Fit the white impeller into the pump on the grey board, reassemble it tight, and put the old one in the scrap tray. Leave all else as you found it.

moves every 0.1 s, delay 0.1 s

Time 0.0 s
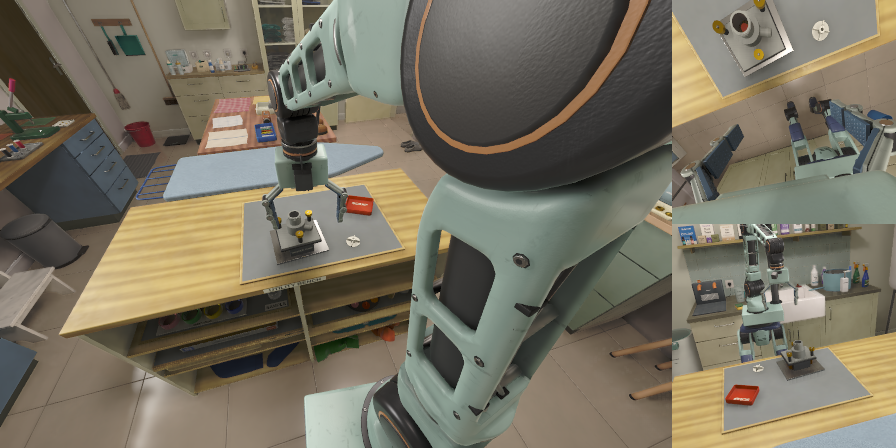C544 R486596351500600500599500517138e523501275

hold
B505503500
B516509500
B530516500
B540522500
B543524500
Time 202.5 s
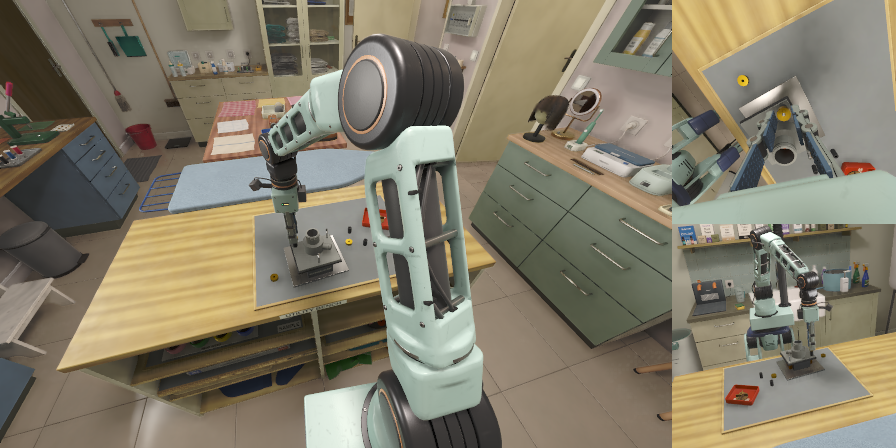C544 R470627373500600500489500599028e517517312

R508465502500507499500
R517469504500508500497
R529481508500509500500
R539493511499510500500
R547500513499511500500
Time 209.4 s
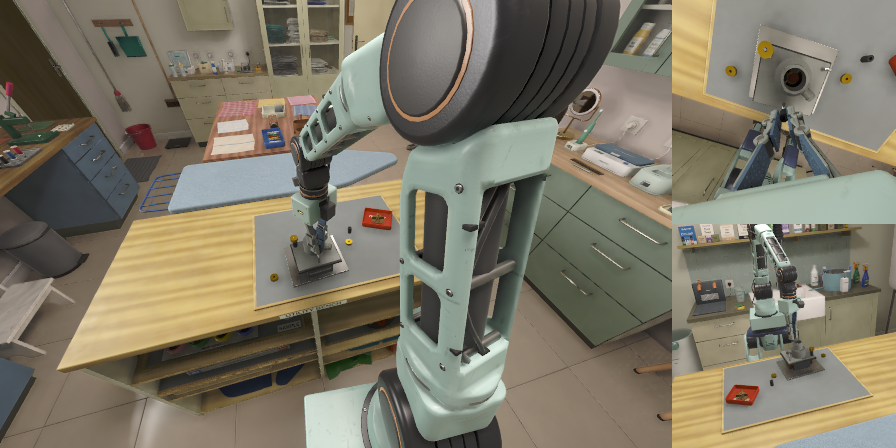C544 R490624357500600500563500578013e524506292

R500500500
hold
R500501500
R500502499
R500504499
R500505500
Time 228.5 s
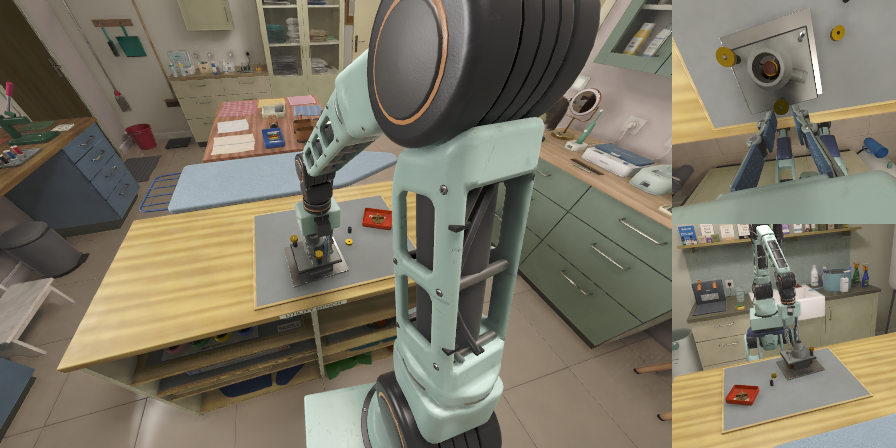C544 R492630354500600499593501536029e521506293

R496500518
R495501516
R493500510
R493500501
R497500491
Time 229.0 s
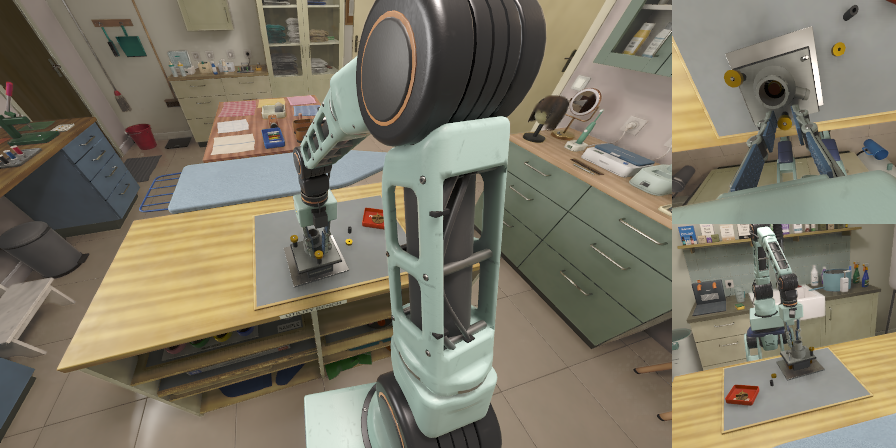C544 R489631361500600499594501535029e520509298

R503500485
R505500482500500500500
R505500484
R506500490
R507500498
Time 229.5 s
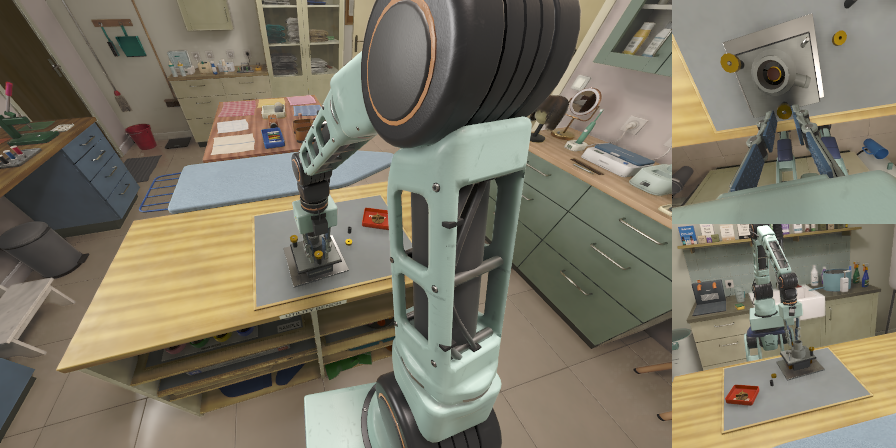C544 R490631355500600500593500536029e521506293

R503500508
R497500514
R494500518
R495500517
R494500510
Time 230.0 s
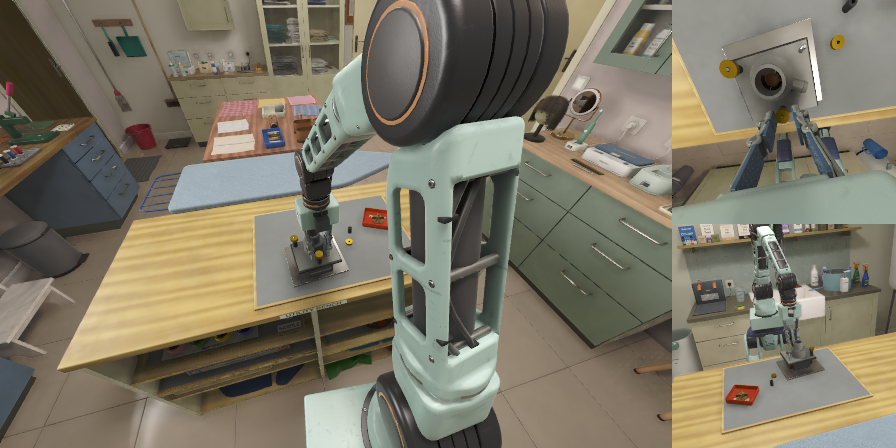C544 R490631358500600499593500536029e521508296

R493500500
R496500491
R502500486
R504500482
R505500483
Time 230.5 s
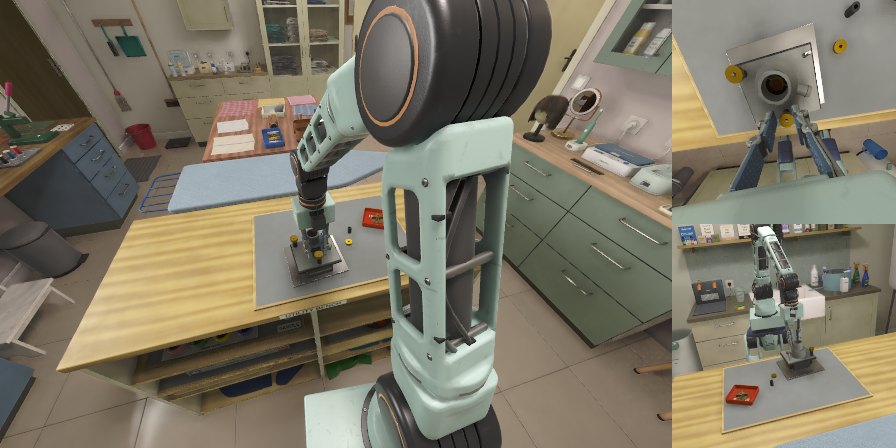C544 R489631357500600500593500536029e520507294

R505500492
R505500502
R503500510
R499501511
R497501512
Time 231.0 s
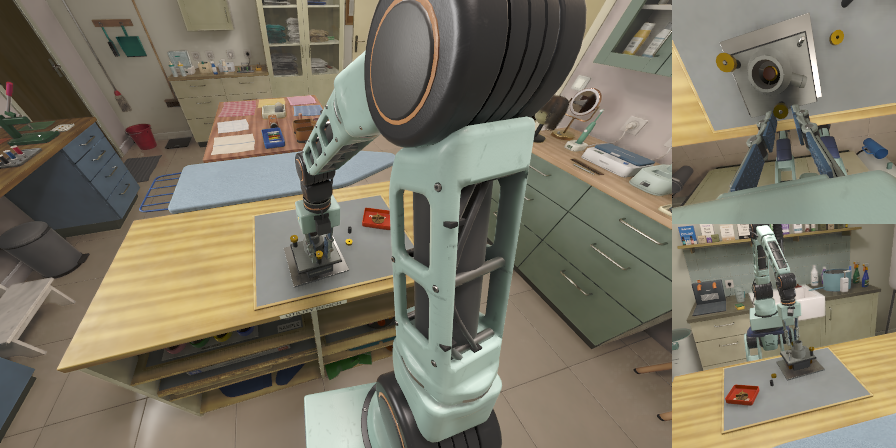C544 R491631356500600500593500536029e521507295

R497500511
R495500506
R494500500
R496500493
R501500490
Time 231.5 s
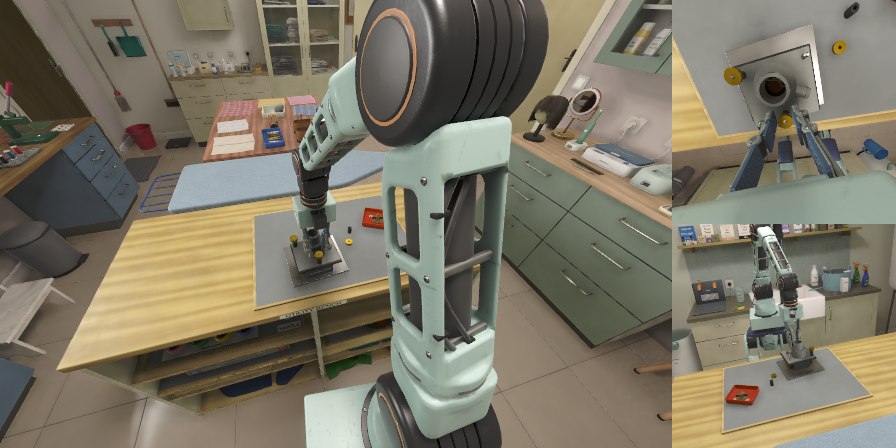C544 R489631359500600500594500535029e520508297

R503500489
R503500488
R505500493
R506500499
R504500506
